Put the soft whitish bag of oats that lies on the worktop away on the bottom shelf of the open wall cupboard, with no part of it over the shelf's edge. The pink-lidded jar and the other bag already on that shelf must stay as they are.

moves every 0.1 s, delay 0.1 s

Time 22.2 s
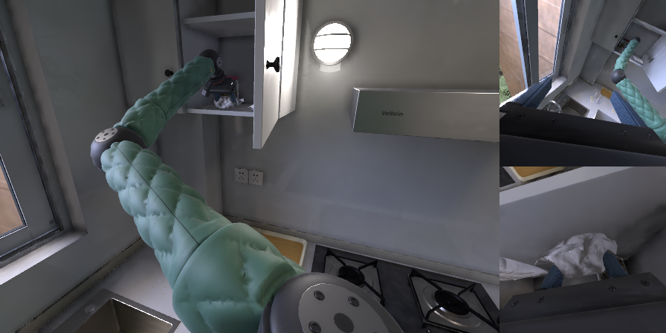C520 R476522518524574563407500536062e429537378 L344490266500529596599488503110e347574137

R501498498
hold
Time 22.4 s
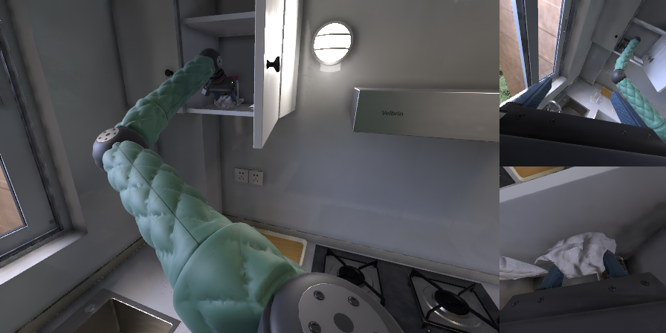C520 R476522518523575562407499536062e429537377 L344490266500529596599488503110e347573136

hold
R501497497500500500518
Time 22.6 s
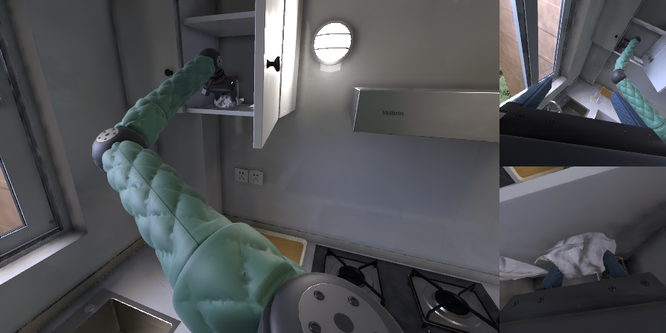C520 R476522517523575562407500536062e428537377 L344490265500529596599488503110e347574136

hold
hold
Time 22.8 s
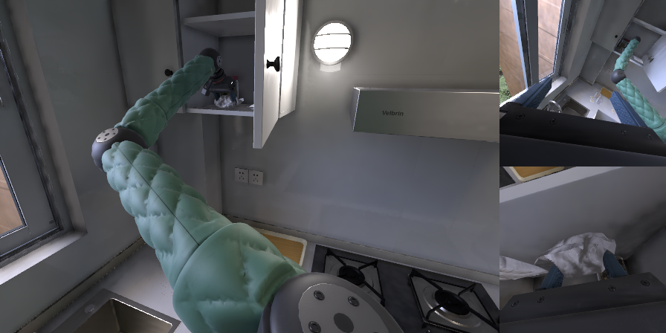C520 R476522517523574562407500536062e428537377 L344490265500529596599488503110e347574136

hold
R501494497
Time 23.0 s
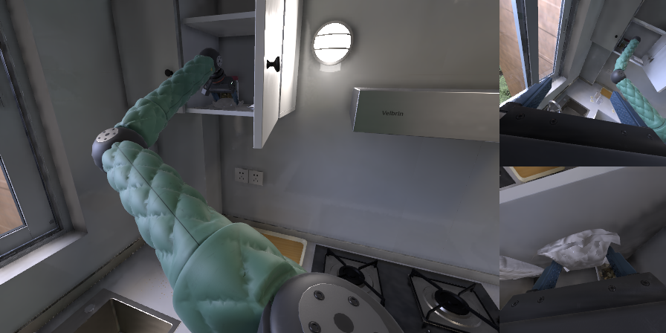C520 R476522518523575562407500536080e429537377 L344490265500529596599488503110e347574136

R500485494
R498476489
